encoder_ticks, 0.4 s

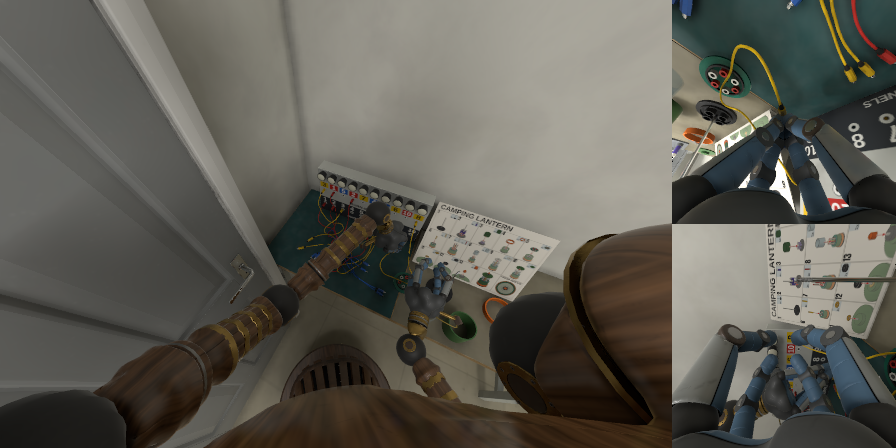R joints -16 -51 2 124 -102 -52 -23, 372 -409 215, 80 -59 0, 42 57 -71, 36, tips 0 -28 179, 27 0 179, 0 28 179, -27 0 179. L joints -26 31 -32 74 31 -80 -68, 528 -357 101, -2 -42 -91, 57 74 -36, 0, tips 0 10 182, 8 -2 183, -2 -9 183, -9 1 183. Torso joints 511. Base. Head -10 54. Camera 104 -16 945, 57 -10 -81, -18 -98 0
1871,1468,2073,3460,885,1453,1782,36,0,-28,179,27,0,179,0,28,179,-27,0,179,1751,2398,1680,2893,2396,1139,1279,0,0,10,182,8,-2,183,-2,-9,183,-9,1,183,511,0,0,2048,1929,2666

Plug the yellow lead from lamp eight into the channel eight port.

1872,1469,2073,3460,886,1453,1781,36,0,-28,179,28,0,179,0,27,179,-27,0,179,1779,2342,1737,3000,2435,1093,1414,0,0,-29,152,-48,0,137,0,48,137,48,0,137,511,0,0,2048,1929,2665
